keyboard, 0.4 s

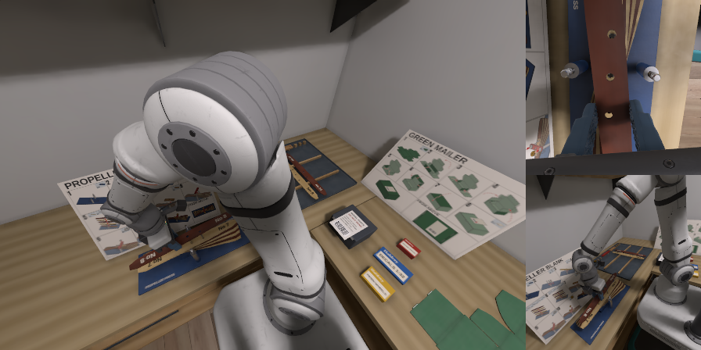R -279 546 241, 10 99 7, 56 0 -83, 33. Base. Camera 660, 0 71 70, 100 0 0

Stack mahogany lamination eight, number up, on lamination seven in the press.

> f9 x33
